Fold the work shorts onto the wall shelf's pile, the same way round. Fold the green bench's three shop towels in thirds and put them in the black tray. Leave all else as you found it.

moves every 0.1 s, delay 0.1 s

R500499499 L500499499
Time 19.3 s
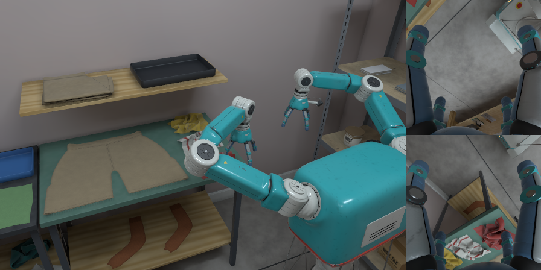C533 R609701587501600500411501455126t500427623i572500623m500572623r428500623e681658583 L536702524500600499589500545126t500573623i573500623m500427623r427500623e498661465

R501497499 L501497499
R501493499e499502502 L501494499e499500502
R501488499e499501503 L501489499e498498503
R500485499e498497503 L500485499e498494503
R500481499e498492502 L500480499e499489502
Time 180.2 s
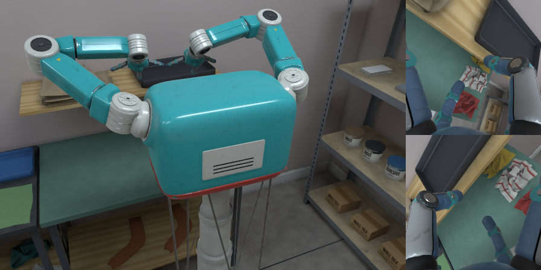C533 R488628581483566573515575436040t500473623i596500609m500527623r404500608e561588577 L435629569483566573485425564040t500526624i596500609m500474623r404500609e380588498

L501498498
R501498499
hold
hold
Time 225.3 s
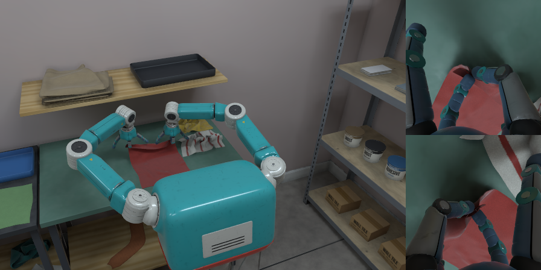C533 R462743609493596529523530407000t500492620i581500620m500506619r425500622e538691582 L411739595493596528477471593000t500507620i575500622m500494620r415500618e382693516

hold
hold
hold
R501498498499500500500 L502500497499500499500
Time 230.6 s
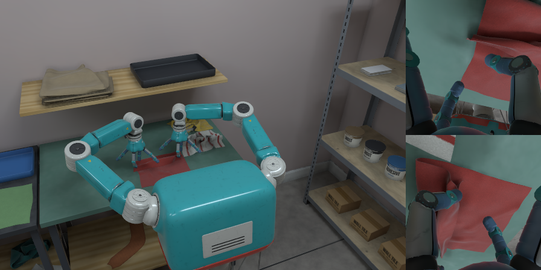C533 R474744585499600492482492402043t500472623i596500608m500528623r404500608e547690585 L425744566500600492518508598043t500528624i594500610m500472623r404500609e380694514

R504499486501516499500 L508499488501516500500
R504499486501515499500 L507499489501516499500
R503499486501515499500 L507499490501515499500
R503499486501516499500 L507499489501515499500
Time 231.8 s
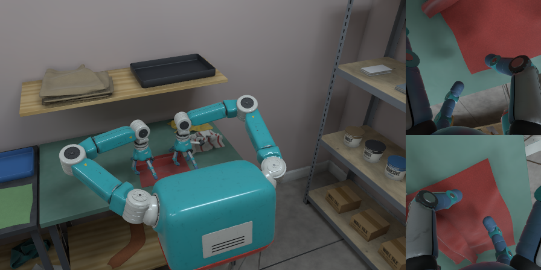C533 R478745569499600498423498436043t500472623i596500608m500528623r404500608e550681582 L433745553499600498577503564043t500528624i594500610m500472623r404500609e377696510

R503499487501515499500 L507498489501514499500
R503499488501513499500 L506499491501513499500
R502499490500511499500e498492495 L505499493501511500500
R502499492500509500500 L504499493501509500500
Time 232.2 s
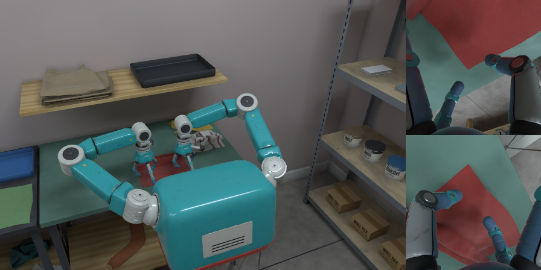C533 R479745563500600500410500456043t500472623i596500608m500528623r404500608e549676580 L436745549500600500590500545043t500528624i594500610m500472623r404500609e377695509

R502498494501506500500 L503499494500507500500
R502499495501504500500 L502499496500505500500
R501499497500503500500 L502499498
hold
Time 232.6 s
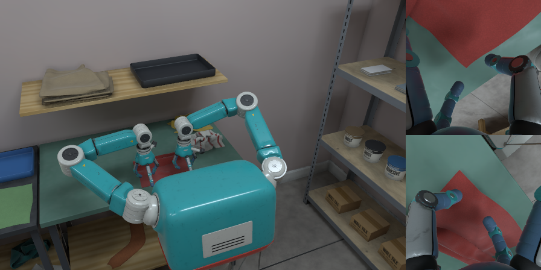C533 R480745561500600501407500464043t500472623i596500608m500528623r404500608e549675579 L437745547500600500593500536043t500528624i594500610m500472623r404500609e377695509

hold
hold
R499499502498500499500 L499499502498500499500
R497500506496500498500 L499499505496500498500
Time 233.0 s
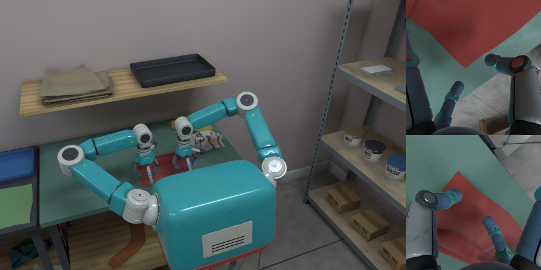C533 R480745561500600499406500465043t500472623i596500608m500528623r404500608e549676579 L438745547500600499593500536043t500528624i594500610m500472623r404500609e377696509

R496501510494499498500 L498501508494500497500
R495501514493499497500 L498502510493500497500
R495502515492500497500 L498501512492500497500
R495502515491500497500 L497501512491500497500
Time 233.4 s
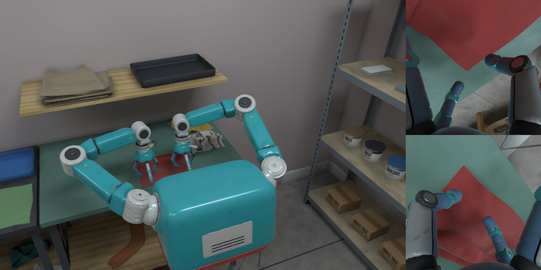C533 R478746566504599490407500464043t500472623i596500608m500528623r404500608e548680581 L437746551504599490593500536043t500528624i594500610m500472623r404500609e378698511

R495503514492500497500 L497503511491500497500
R495504513493500497500 L497505510493500497500
R497510509495500498500 L499510507496500498500
R499516504e495510502 L500516503498500499500
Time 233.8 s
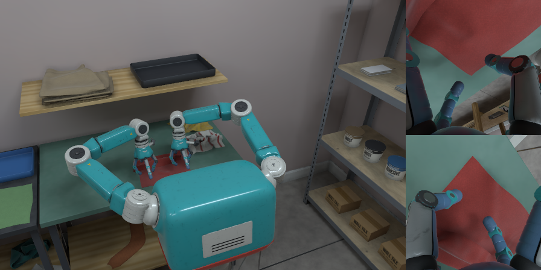C533 R476749572509597477407500464043t500472623i596500608m500528623r404500608e544688584 L436749556509597478593500536043t500528624i594500610m500472623r404500609e380702516

R500516501e496506501 L500516501
R500511500 L500512500
R500505500 L501505500
R500501499
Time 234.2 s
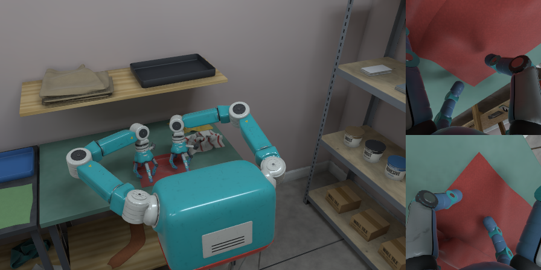C533 R476755573509597477407500464043t500472623i596500608m500528623r404500608e543690584 L436755556509597477593500536043t500528624i595500610m500472623r404500609e380705517

hold
hold
hold
R501496498501500500500 L501496498501500501500
R502493496503500501500 L501493496503500502500
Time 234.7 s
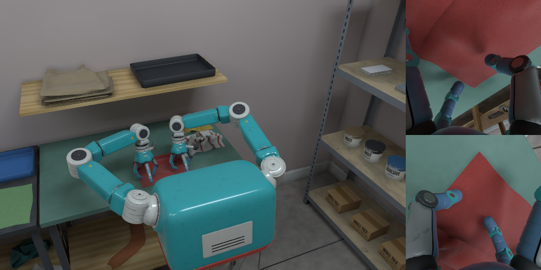C533 R476754573509597478407500464043t500472623i596500608m500528623r404500608e543690584 L436755556509597478593500536043t500528624i595500610m500472623r404500609e380705517

R503489494506500503500 L502490495506500502500
R503488491508500503500 L503489493508500503500
R505492488509500503500 L504492490509500504500e497489492
R507498485509500503500 L506497487509500503500e496491491
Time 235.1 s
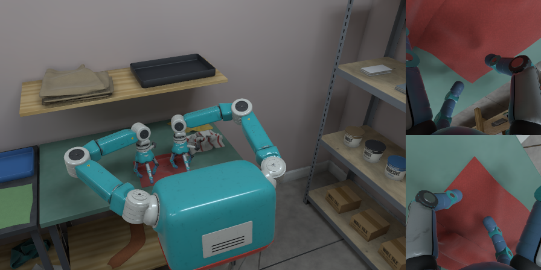C533 R477751569505599489407500464043t500472623i596500608m500528623r404500608e546684583 L437751554504599488593500536043t500528624i595500610m500472623r404500609e379701514

R508501484508500503500 L507501485508500503500
R506504484507500503500 L506504486507500503500
R505510488505500502500 L504510490505500502500
R503515494503500501500e497500499 L503516494503500501500
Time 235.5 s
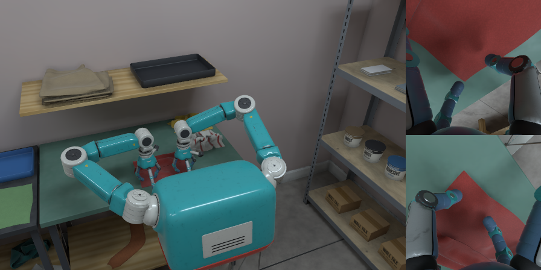C533 R479753564501600499407500464043t500472623i596500608m500528623r404500608e548680581 L439753549501600498593500536043t500528624i595500610m500472623r404500609e378699512

R502516497 L502516498
R501512498 L501512499
R501506499 L500506499
hold
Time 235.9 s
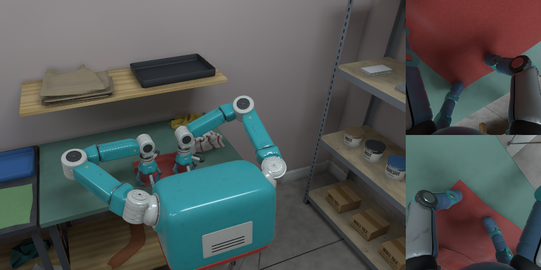C533 R480758563500600501407500464042t500472623i596500608m500528623r404500608e547681581 L439759548500600500593500536043t500528623i595500610m500472623r404500609e377702512

hold
R500504499t500503499m500495499 Lt500496499i502500498m500504499
Rt500509497i496500503m500486495r504500503 L501502499t500490497i499500500m500513496r503500503
R500504499t500515494i495500504m500478491r505500504 Lt500484493i497500503m500521491r505500504
Rt500514494i495500504m500477490r505500504 Lt500483493i495500504m500520491
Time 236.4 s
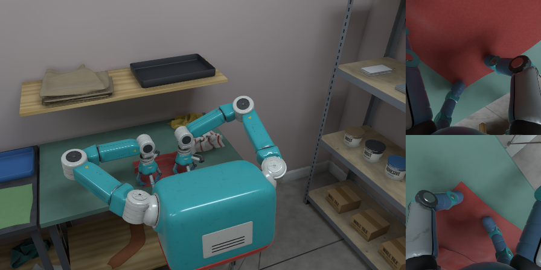C533 R479758563500600501407500464032t500478621i595500610m500524621r405500610e546681581 L440759548500600500593499536032t500524622i593500611m500479621r405500609e377703512

Rt500509497i495500504m500484493r505500504 Lt500490497i495500504m500510496r505500504
Rt500502501i495500504m500497500r505500504 Lt500499501i495500504m500499502r505500504
Rt500497504i495500504m500505505r505500504 Lt500515507i505500495m500481509r495500496
Ri497500502m500507505r503500502 L500499500t500512506i505500496m500484508
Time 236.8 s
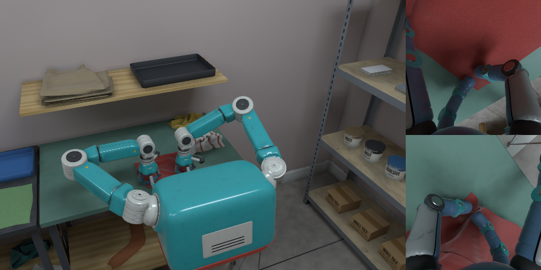C533 R480759563500600500407500464004t500489617i590500614m500506614r410500613e546682582 L440760548500600500593500536006t500512618i588500615m500492615r410500614e377703512

R499499499t500493504i502500498m500510505r498500498 L501499500
Rt500491504i508500494m500512505r493500494 L501500500t500508503i506500495m500492503
Rt500490504m500512505r492500494 Lt500508502m500492503
Rt500490503i506500495m500511504r493500495 Lt500509502m500491503r499500499
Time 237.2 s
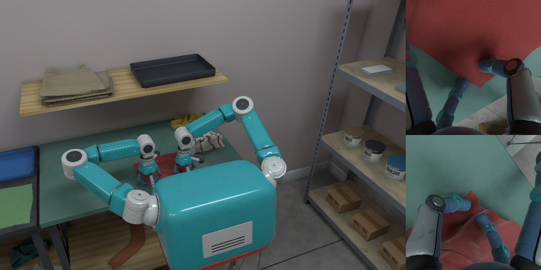C533 R479759563500600500407500464017t500485620i592500612m500516620r409500612e546682581 L440759548500600500593500536025t500519622i594500610m500481621r405500609e377702512

Rt500490503i503500498m500511504r497500498 Lt500509502i501500499m500490503
Rt500490503m500511503r499500499 Lt500508502m500489503
Rt500490503m500511503 Lt500507502m500489503
Rt500499501m500500501 Lt500500501m500499501
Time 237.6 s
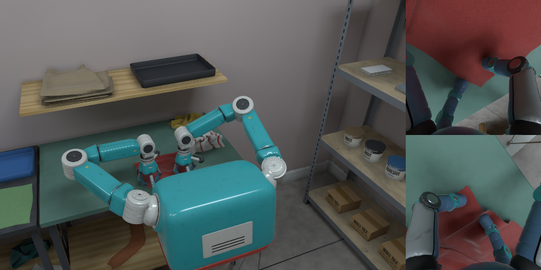C533 R479758563500600500407500464029t500478621i596500609m500521622r404500609e546681581 L440759548500600500593500536031t500524622i596500609m500480622r404500609e377702512

R500503500t500508498i497500503m500487496r503500502 Lt500492497i497500503m500511496r503500503
Rt500515494i495500504m500478490r505500504 L501501500t500485494i495500504m500520491r505500504
Rt500515494m500478489r505500504 Lt500485493i495500504m500521489r505500504
Ri495500504m500487493r505500504 Lt500490496i495500504m500514493r505500504
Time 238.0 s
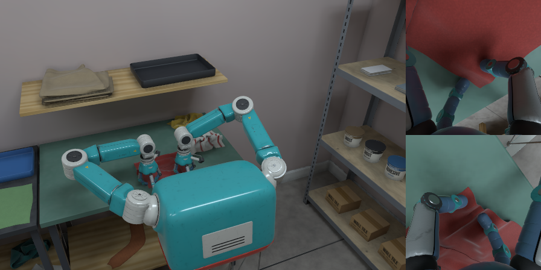C533 R479759563500600500407500464016t500484620i594500610m500513619r407500611e546682581 L440759548500600500593500536018t500518620i594500610m500487619r406500610e377703513

Rt500501501i495500504m500499501r505500504 Lt500510506i504500496m500484508r496500496
Rt500498502i495500504m500502503r505500503 Lt500512507m500484510r495500496
R500499499t500497503i498500501m500504504r501500501 Lt500509505m500484508
Rt500495503i505500496m500510505r495500496 Lm500492503
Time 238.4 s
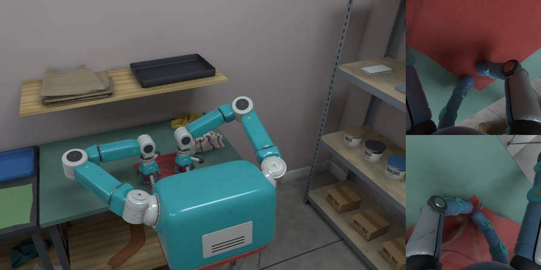C533 R479759563500600500407500464003t500490618i588500615m500506616r412500615e546682581 L440759548500600500593500536014t500515621i593500611m500488620r406500611e377703513

Rt500493504i507500494m500513506r491500493 Li501500499m500493503
R500500499t500492504i508500493m500512505 Lm500492503
Rt500492503m500511504r495500496 Lt500505502m500492503
Rt500492503m500511504 Lt500506502m500491503
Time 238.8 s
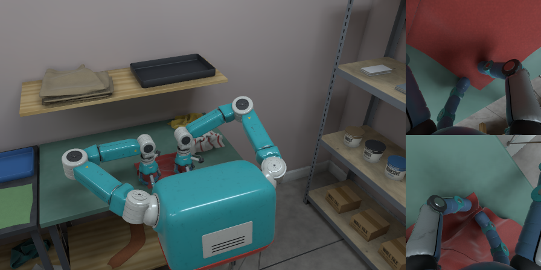C533 R479758563500600500407500464013t500486620i593500611m500513621r406500610e546682581 L440759548500600500593500536019t500517622i596500608m500485621r404500609e377703513

Rt500491504m500511504
Rt500494503m500507503 Lt500504502m500494503
R500503500t500503499i500500501m500494498r501500501 L501501500t500496499i500500501m500506498r501500501
Rt500510495i498500502m500484492r504500504 Lt500489495i498500502m500515493r504500503
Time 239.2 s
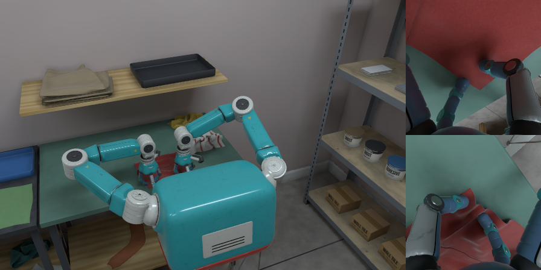C533 R479758563500600500407500464022t500482622i596500608m500518622r404500608e546681581 L440759548500600500593500536022t500519622i596500608m500483622r404500609e377702513

R500503500t500515493i495500504m500478488r505500504 Lt500485492i495500504m500521488r506500505
Ri495500504r505500504 Lt500488494i495500504m500517490
Rt500506498i495500504m500491496r505500504 Lt500496498i495500504m500506497r505500504
Ri495500504r505500504 L501498499t500508506i504500497m500487508r495500496
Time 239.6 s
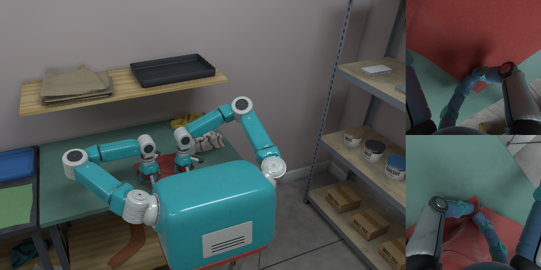C533 R479759563500600500407500464001t500492618i592500611m500506617r408500612e545682581 L440760548500600500593500536000t500507617i592500611m500498615r408500613e378703513

Rt500507497i495500504m500489494r506500504 Lt500507504i504500497m500492506r495500496
R499500499t500508496i494500504m500488493r506500504 Lt500505505i505500496m500490507r494500495
R499500498t500510496i494500504m500488493r506500504 L501499500t500499501i501500499m500501501r498500498
Rt500509496i494500504m500489494r506500503 Lt500494499i496500503m500508497r502500502
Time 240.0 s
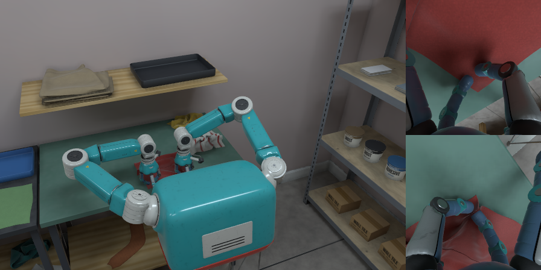C533 R478759563500600500407500464000t500491619i586500616m500505617r415500617e545682581 L440759548500600500593500536008t500511621i595500609m500490621r405500610e378703513

Rt500508497i494500503m500490495r505500503 L501500500t500494498i495500504r506500505
Rt500509495i494500503m500488493 Li495500504m500507497
R499501499t500510494m500486491r504500502 L501499499t500494497i495500504m500509495r505500504
Ri495500502m500485491r503500501 L501499499t500495498i495500504m500507497r505500504
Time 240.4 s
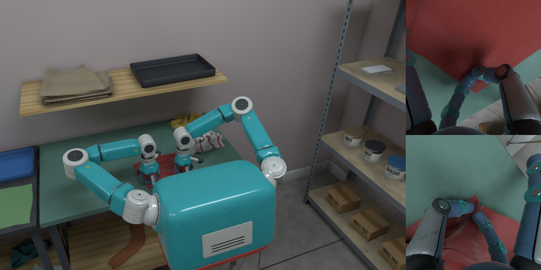C533 R478759563500600500407500464001t500492620i580500620m500506619r420500620e545682581 L441759549500600500593500536000t500506620i591500612m500496619r409500613e378703514

Rr502500501 L501499500t500503502i506500495m500495503r494500495
R499501499t500510494r502500501 L501499500t500498499i504500496m500504498r495500496
Rm500485490r502500501 Lt500502501i507500494m500498501r493500494
R500501499 Lt500496498i501500499m500508496r498500498
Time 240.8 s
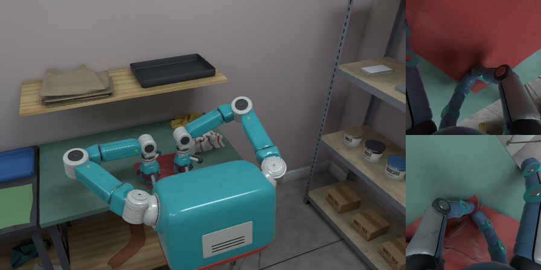C533 R478759563500600500407500464000t500492620i575500622m500506619r422500621e545682581 L441759549500600500593500536000t500506620i592500612m500495620r407500611e378703514

Lt500501503i504500497m500497504r497500498
R500501499 L501499500t500500503m500499503
Lt500499503m500500503
Lt500497501m500502501
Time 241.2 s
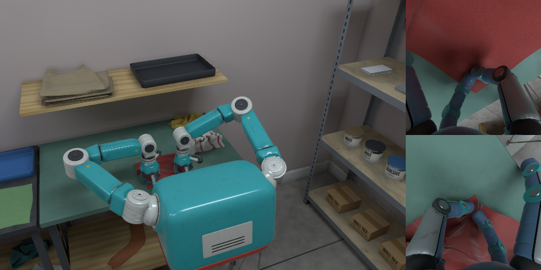C533 R478758563500600501407500464000t500492620i575500622m500506619r423500621e545682581 L441759549500600500593500536000t500505622i596500609m500495622r405500610e378703514

R500501499 Lt500496501m500504503
Lt500495500m500505502
Lt500494499m500507501
Lt500490494i499500501m500512494r501500501
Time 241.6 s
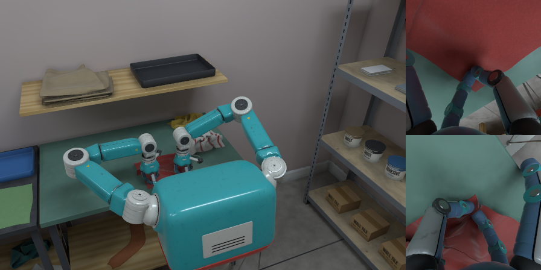C533 R478758562500600501407500464000t500492620i575500622m500506619r423500622e545682581 L441758549500600500593500536000t500506626i597500608m500497626r404500609e378702514

Lt500482489i496500503m500523487r505500504
Lt500477484i495500504m500531479
Li495500504m500530480r505500504
Li495500504r505500504
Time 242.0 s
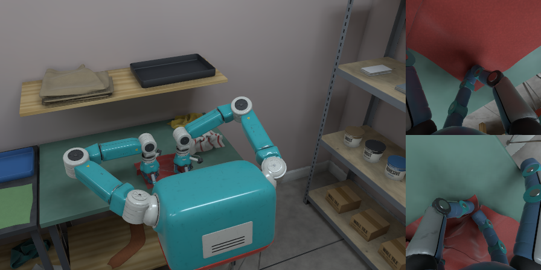C533 R478759562500600501407500464000t500492620i575500622m500506619r423500622e545682581 L441758549500600500593500536000t500506626i593500611m500499626r407500611e378702514

Li495500504r505500504
Li495500504r506500504
Li494500504r506500504
Li494500504r506500504
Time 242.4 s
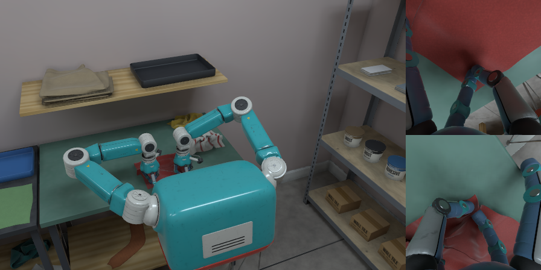C533 R478759562500600501407500464000t500492620i575500622m500506619r423500622e545682581 L441758549500600500593500536000t500506626i588500615m500499626r412500615e378702514

Li494500504r506500503
Li495500503r506500503
hold
L500503499i499500501m500529480r503500502
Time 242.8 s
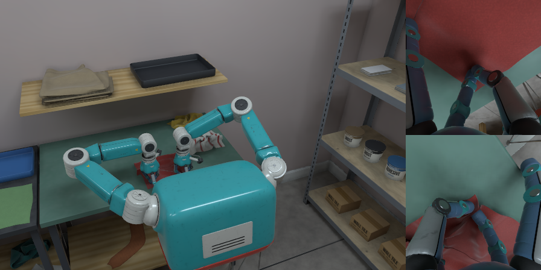C533 R478758562500600501407500464000t500492620i575500622m500506619r423500622e545682581 L441758549500600500593500536000t500506626i582500619m500499626r420500620e378702514

R501500500 L501499499501500500500t500483489i504500498m500521486r497500499
R502499500 L502494499503500501500t500492494i509500494m500508493r489500494
R503498500 L503491498505500502500t500507498i513500490m500488499r488500492
R504497499 L504492497505500502500t500503499i511500491m500495499r490500493
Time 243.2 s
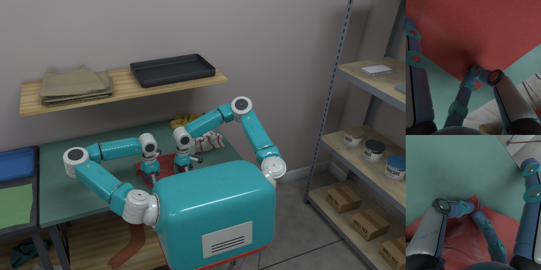C533 R478758563500600500407500464000t500492620i575500622m500506619r423500622e545682581 L442756549499600504593500536000t500507624i587500616m500497625r413500616e379701514

R503496499 L506495496505500502500t500507499i510500492m500489498
R502496500r501500500 L508498495506500502500t500500499i506500495m500497499r495500496
R503496500 L508499496t500508500i505500496m500490499
R503497500 L506500496t500515500m500484500r496500497
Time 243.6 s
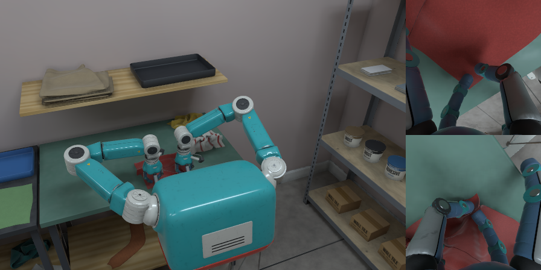C533 R479757563500600500407500464000t500492620i575500622m500505619r425500622e546681581 L445755547496599511593500536009t500511623i595500610m500489623r409500613e380699515

R502498500m500485490 L505500497t500521500m500478500r497500497
L505500497r497500497
L503500498r497500497
L501500499r496500496
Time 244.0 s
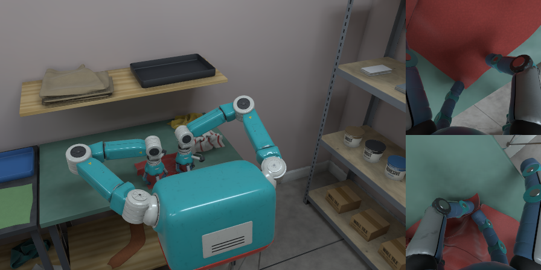C533 R480757563500600500407500464000t500492620i575500622m500505619r425500622e547681581 L447756546496599511593500536049t500532623i596500609m500470623r409500613e381699516

hold
L500500500r495500496
L500501499
hold
L501500499
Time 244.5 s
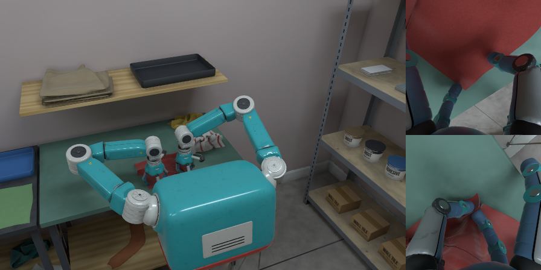C533 R480757563500600500407500464000t500492620i575500622m500505619r425500622e547681581 L447757546496599511593500536052t500532623i596500609m500468623r405500610e381700517

L501500500
L500501500
L500503499
L500505499
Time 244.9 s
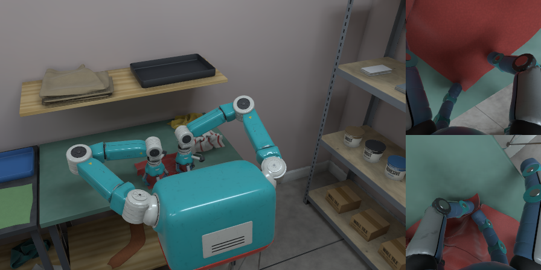C533 R480757563500600500407500464000t500492620i575500622m500505619r425500622e547681581 L447757547496599511593500536052t500532623i596500609m500468623r404500609e381700517

L500506499
hold
R500499499
hold
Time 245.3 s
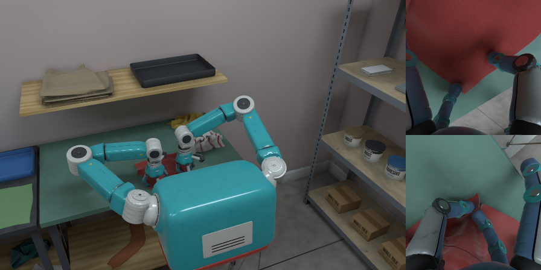C533 R480757563500600500407500464000t500492620i575500622m500505619r425500622e547681581 L446759546496599511593500536052t500533623i596500609m500468623r404500609e381701517

Lm500500501
Lt500498500m500502501
Lt500494498m500509498r501500500
Lt500487496i497500502m500518495r503500503
Lt500482493i495500505m500524490r506500505
Lt500486495i493500506m500517493r506500505
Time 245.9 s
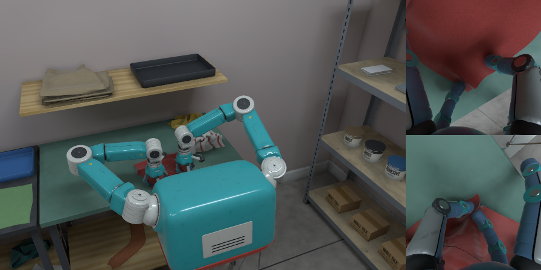C533 R480757563500600500407500464000t500492620i575500622m500505619r425500622e547681581 L447759547496599511593499536035t500526621i594500611m500478620r407500611e381701517

L500500499t500493499i494500504m500506499r506500505
Lt500501503i495500504m500497504r505500504
Lt500513506i506500495m500482508r493500494
Lt500514505
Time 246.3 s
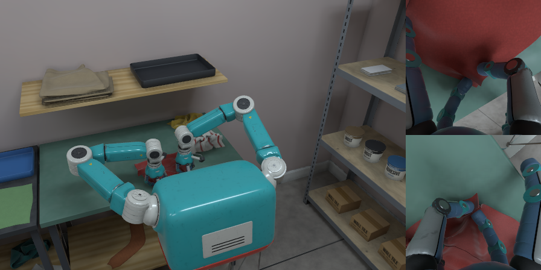C533 R480757563500600500407500464000t500492620i575500622m500505619r425500622e547681581 L447760546496599511593500536015t500516619i587500616m500487618r413500616e381702517

Lt500515504i506500495
Lt500524504i505500496m500497502
Lt500529502i500500499m500510497r499500499
Lt500502499i496500503m500536489r502500502
